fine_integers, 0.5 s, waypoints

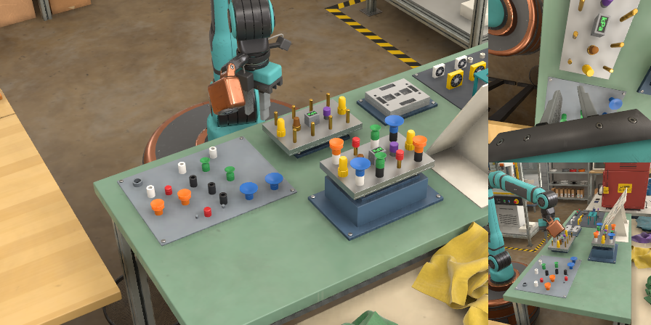R 607 16 98, 0 0 -100, 68 73 0, 30. Camera 2078 -114 1068, -80 5 -60, 11 99 -6
60659,1625,9770,-11475,-29200,-20,3046

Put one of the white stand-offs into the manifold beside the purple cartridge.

62055,-8110,7439,-6482,-30745,-57,3046
